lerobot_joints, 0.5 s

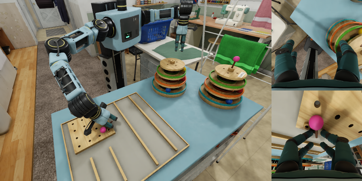R joints 53 86 -72 72 118 -82 151, 373 -513 43, -6 43 -90, -99 -15 -1, 18, tips 19 -17 131, 19 17 131, -19 17 131, -19 -17 131. L joints 94 43 -79 110 -82 102 3, 425 136 224, 0 0 -100, 41 -91 0, 112, tips 19 66 131, 19 -66 131, -19 -66 131, -19 66 131. Torso joints 670. Base. Camera 728 -739 555, -48 61 -63, 80 60 -3
{"right_j1.pos": 53.4, "right_j2.pos": 86.0, "right_j3.pos": -72.3, "right_j4.pos": 72.4, "right_j5.pos": 117.5, "right_j6.pos": -82.4, "right_j7.pos": 151.2, "right_grip.pos": 16, "right_thumb_x.pos": 19.1, "right_thumb_y.pos": -16.7, "right_thumb_z.pos": 130.6, "right_index_x.pos": 18.6, "right_index_y.pos": 17.1, "right_index_z.pos": 131.0, "right_middle_x.pos": -18.6, "right_middle_y.pos": 17.1, "right_middle_z.pos": 131.0, "right_ring_x.pos": -18.6, "right_ring_y.pos": -17.1, "right_ring_z.pos": 130.9, "left_j1.pos": 94.3, "left_j2.pos": 43.0, "left_j3.pos": -79.4, "left_j4.pos": 110.5, "left_j5.pos": -82.3, "left_j6.pos": 101.6, "left_j7.pos": 2.6, "left_grip.pos": 100, "left_thumb_x.pos": 18.6, "left_thumb_y.pos": 66.1, "left_thumb_z.pos": 131.0, "left_index_x.pos": 18.6, "left_index_y.pos": -66.1, "left_index_z.pos": 131.0, "left_middle_x.pos": -18.6, "left_middle_y.pos": -66.1, "left_middle_z.pos": 131.0, "left_ring_x.pos": -18.6, "left_ring_y.pos": 66.1, "left_ring_z.pos": 131.0, "t1.pos": 669.9, "forward.pos": 0.0, "left.pos": 0.0, "turn_left.pos": 0.0}

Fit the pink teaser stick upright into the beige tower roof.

{"right_j1.pos": 54.4, "right_j2.pos": 87.0, "right_j3.pos": -71.4, "right_j4.pos": 73.1, "right_j5.pos": 117.4, "right_j6.pos": -84.0, "right_j7.pos": 153.5, "right_grip.pos": 40, "right_thumb_x.pos": 18.7, "right_thumb_y.pos": -34.8, "right_thumb_z.pos": 131.4, "right_index_x.pos": 18.6, "right_index_y.pos": 27.1, "right_index_z.pos": 131.0, "right_middle_x.pos": -18.6, "right_middle_y.pos": 27.1, "right_middle_z.pos": 131.0, "right_ring_x.pos": -18.6, "right_ring_y.pos": -27.1, "right_ring_z.pos": 130.9, "left_j1.pos": 94.4, "left_j2.pos": 43.0, "left_j3.pos": -79.4, "left_j4.pos": 110.5, "left_j5.pos": -82.2, "left_j6.pos": 101.6, "left_j7.pos": 2.6, "left_grip.pos": 100, "left_thumb_x.pos": 18.6, "left_thumb_y.pos": 66.1, "left_thumb_z.pos": 131.0, "left_index_x.pos": 18.6, "left_index_y.pos": -66.1, "left_index_z.pos": 131.0, "left_middle_x.pos": -18.6, "left_middle_y.pos": -66.1, "left_middle_z.pos": 131.0, "left_ring_x.pos": -18.6, "left_ring_y.pos": 66.1, "left_ring_z.pos": 131.0, "t1.pos": 669.7, "forward.pos": 0.0, "left.pos": 0.0, "turn_left.pos": 0.0}
